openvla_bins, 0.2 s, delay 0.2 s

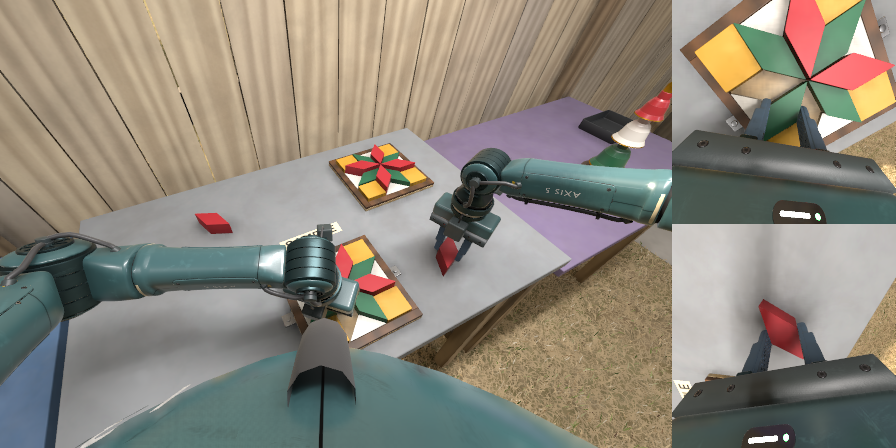R 244 54 633, 0 67 74, 76 48 -43, 37. L -14 149 550, 8 47 88, 95 23 -21, 37. Base. Head -2 48. Camera 543, 0 -67 -74

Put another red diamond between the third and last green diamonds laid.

128 128 128 128 128 128 0 128 129 128 128 129 129 121 128 128 128 128 128
